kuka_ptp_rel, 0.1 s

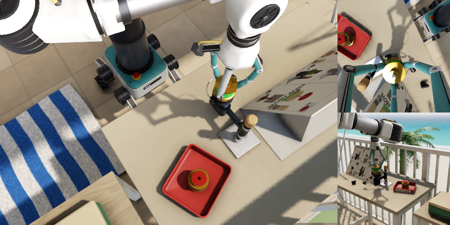R joints 72 21 -85 94 72 -90 -44, 575 -5 170, 0 0 -100, -45 89 0, 43, tips 0 -27 198, 25 15 199, -24 14 199. Torso joints 498. Camera 761 -292 796, -32 19 -93, 60 80 -4

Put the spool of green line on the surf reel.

GRIP(43.4)
SET_index({index_x 1.2, index_y 0.1, index_z -0.9})
SET_middle({middle_x -1.2, middle_y 0.1, middle_z -0.9})
